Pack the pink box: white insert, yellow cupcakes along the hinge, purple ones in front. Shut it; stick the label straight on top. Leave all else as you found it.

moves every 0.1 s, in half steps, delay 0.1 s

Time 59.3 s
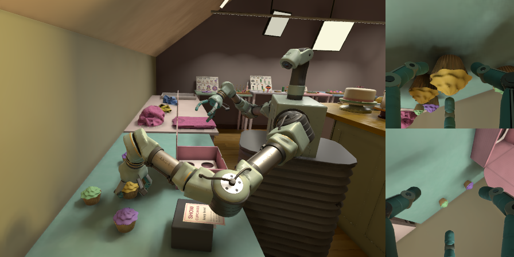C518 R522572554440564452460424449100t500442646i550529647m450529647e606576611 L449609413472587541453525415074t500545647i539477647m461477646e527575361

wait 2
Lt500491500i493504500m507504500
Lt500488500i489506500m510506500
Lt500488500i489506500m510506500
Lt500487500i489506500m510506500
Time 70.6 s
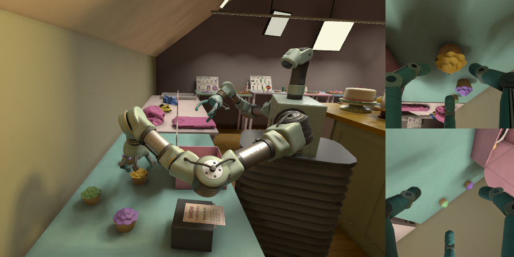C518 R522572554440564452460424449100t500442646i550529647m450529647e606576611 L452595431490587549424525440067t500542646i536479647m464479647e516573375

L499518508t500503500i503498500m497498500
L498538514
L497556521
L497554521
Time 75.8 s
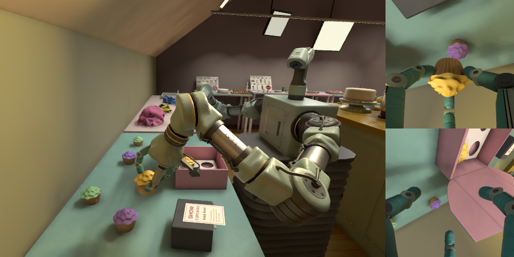C518 R497572512462564433482424438100t500442646i550529647m450529647e554576596 L475576376454587520504525403051t500533646i530483646m471483646e558562342

hold
hold
L525494517500492500500
L547488533500482500500
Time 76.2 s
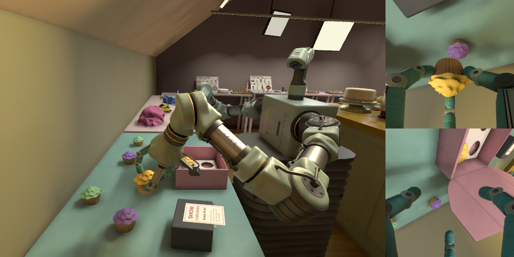C518 R497572512462564433481424438100t500442646i550529647m450529647e554576596 L476576377454587520505525403051t500533646i530483646m470483646e558561342

L577482557500472500500
L593478569500466500500
L604478578500462500500m508503498
L605478580500460500500
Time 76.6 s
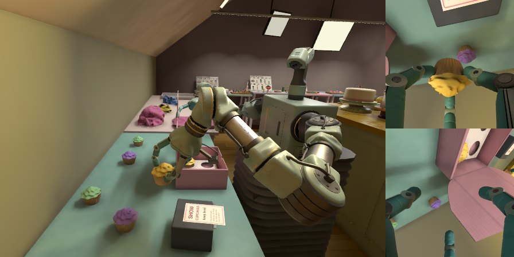C518 R497572512462564433482424438100t500442646i550529647m450529647e554576596 L490573388451586510523524406051t500533646i530483646m470483646e563555338

L601476584502460500500
L596478589502462500500
L575486598502460498500
L552496608500458498500e419406581
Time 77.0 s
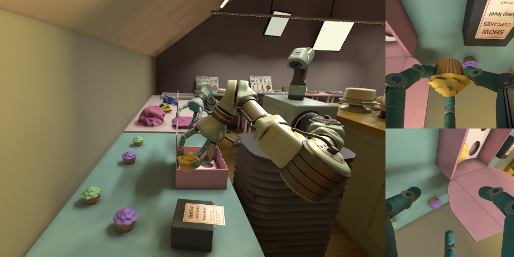C518 R497572512462564433481424438100t500442646i550529647m450529647e554576596 L507570403449586499545525414051t500533646i530483646m471483646e559541341

L523508616500456498500
L505518618500456500500
L489526619502456500500
L483530618502454500500e417448652
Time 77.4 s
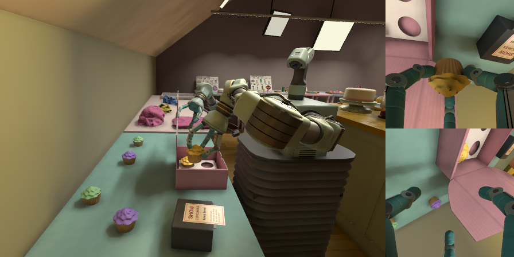C518 R497572512462564433481424438100t500442646i550529647m450529647e554576596 L509573423452586485567524429051t500533646i530483646m471483646e542524363

L479540616502456500500
L480550610500458500500
L482558585500468502500
L488556558502478502500
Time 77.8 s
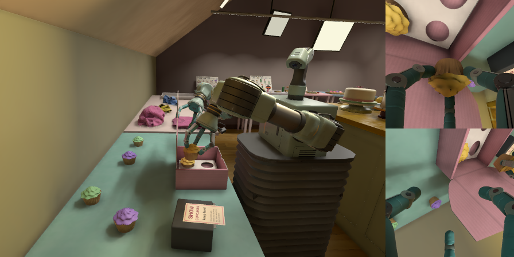C518 R497572512462564433481424438100t500442646i550529647m450529647e554576596 L505581441457587474581524447051t500533646i530483646m471483646e533520384

L496540527e479534535
L501518508502496502500e488524512
hold
hold
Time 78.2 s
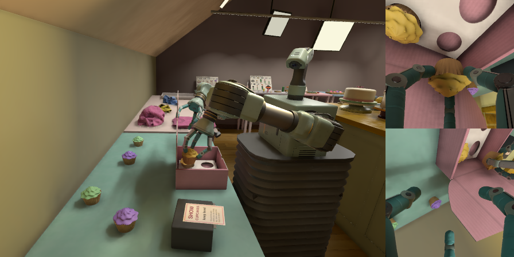C518 R497572512462564433481424438100t500442646i550529647m450529647e554576596 L504587446459586471585525453051t500533646i530483646m471483646e528523395

hold
hold
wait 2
L501496496
hold
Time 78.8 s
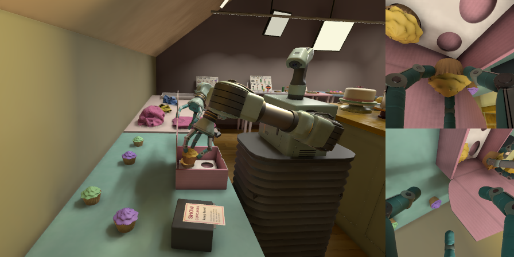C518 R497572512462564433481424438100t500442646i550529647m450529647e554576596 L504587447459586471585525453051t500533646i530483646m471483646e528523394

hold
hold
L504518499
L504538501
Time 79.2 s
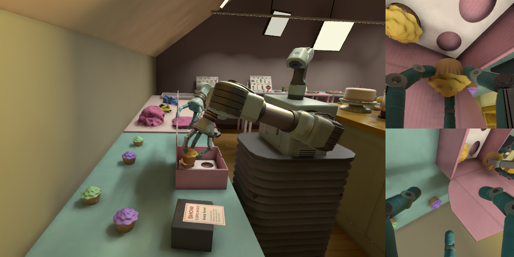C518 R497572512462564433481424438100t500442646i550529647m450529647e554576596 L504588446458586471585525453051t500533646i530483646m471483646e528523394

L504554501
L502556500
L502556500e486556502
L502554500
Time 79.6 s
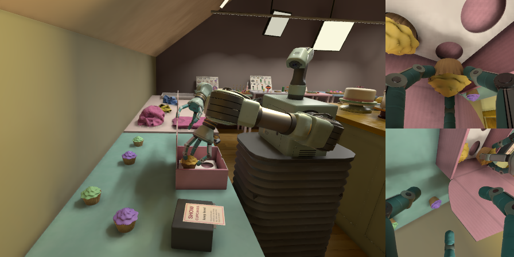C518 R497572512462564433481424438100t500442646i550529647m450529647e554576596 L504598447459586471585525453051t500533646i530483646m471483646e526531395

L504546499
L504536499
L504530499
L502526498
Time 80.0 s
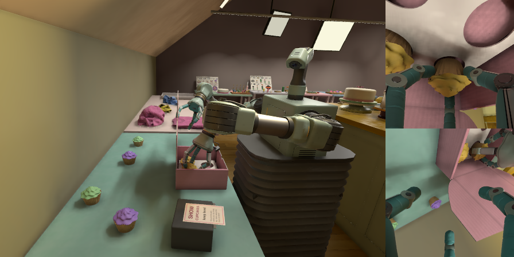C518 R497572512462564433481424438100t500442646i550529647m450529647e554576596 L505606447459586471585525453051t500533646i530483646m471483646e524537396

L502516498
L502506498
hold
hold
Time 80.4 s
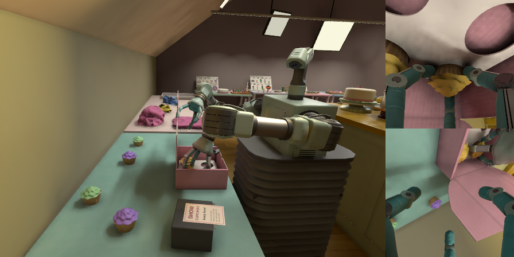C518 R497572512462564433481424438100t500442646i550529647m450529647e554576596 L504608447459586471585525453051t500532646i530483646m471483646e524539396

Lt500497499i494503498m506502498
Lt500499500i498501500m502501500
Lt500501500i501500500m499500500
Lt500502500i502499500m498499500
Lt500504500i503498500m497498500
Lt500504500i504498500m496498500
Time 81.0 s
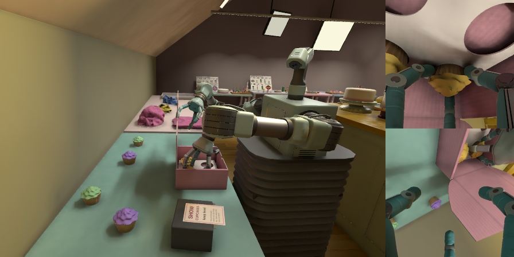C518 R497572512462564433481424438100t500442646i550529647m450529647e554576596 L504608447459586471585525453056t500535646i532482647m469482647e524539396

Li503498500
hold
L502492500i502499500
L502464500e503482495
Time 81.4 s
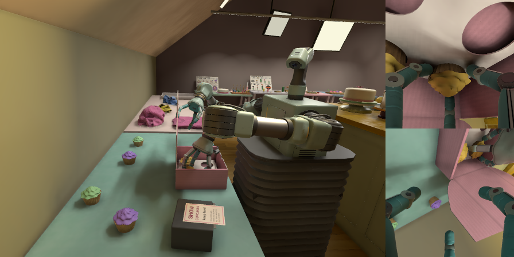C518 R497572512462564433481424438100t500442646i550529647m450529647e554576596 L504608447459586471585525453062t500538646i534481647m466480647e524539396

L502430498i501499500e509456491
L504398485504500499500
L507388467510498501500t500501500
L512406432522496501500t500502500
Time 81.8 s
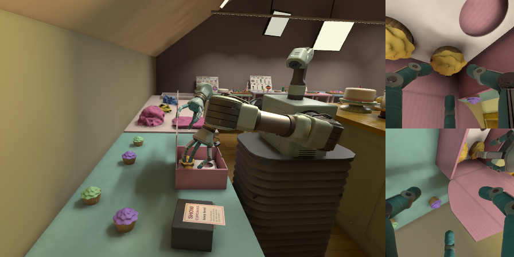C518 R497572513462564433481424438100t500442646i550529647m450529647e554576596 L505593445459587473585526454063t500538646i535480647m466480647e527528392

L515432397533494501500e562508341
L517458370541492502500
L516472362543492502500
L510482363543490502500
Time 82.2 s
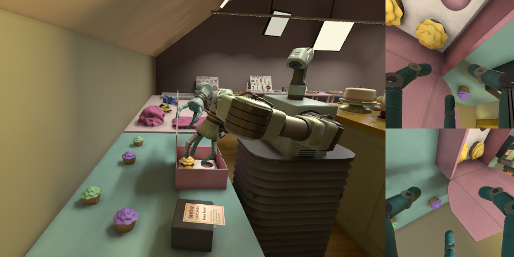C518 R497572512462564433482424438100t500442646i550529647m450529647e554576596 L507584425458591492586537465064t500540646i535480647m466480647e541532361

L501488366542486498500
L485496371542482496500t500500501
L470504375539478492500e610574411
L450512382537478491500
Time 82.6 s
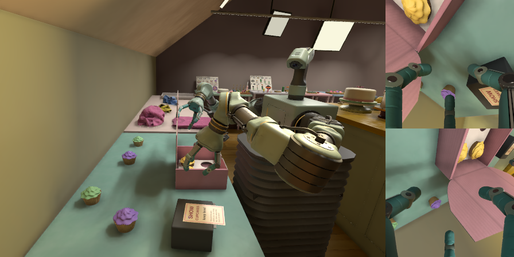C518 R497572512462564433482424438100t500442646i550529647m450529647e554576596 L505583403460591512590541484064t500540647i535480647m466480647e564546337

L433514390537476489500
L416512399537478491500
L405510407536478495500
L398506414536480497500
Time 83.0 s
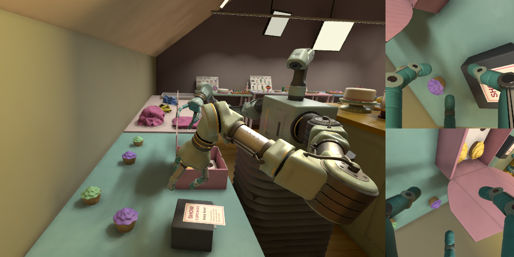C518 R497572512462564433481424438100t500442646i550529647m450529647e554577596 L491586384463589528593536506064t500540647i535480647m466480647e571553333

L394506423534482499500
L389514431534482499500
L391526443531484502500
L410542467524488500500
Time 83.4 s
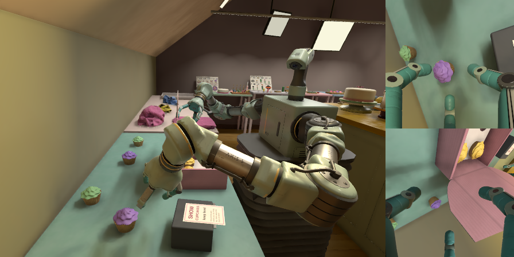C518 R497572512462564433481424438100t500442646i550529647m450529647e554577596 L472588371461582542592532523064t500540647i535480647m466480647e563558338

L436550489514492502500
L466536503506496501500
hold
L500500502
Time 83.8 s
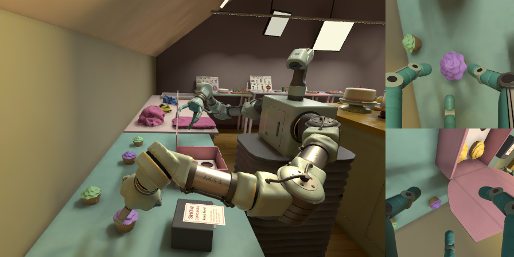C518 R497572512462564433481424438100t500442646i550529647m450529647e554577596 L463595370459579547591530528064t500540647i535480647m466480647e556562343

hold
hold
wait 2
L503496504
hold
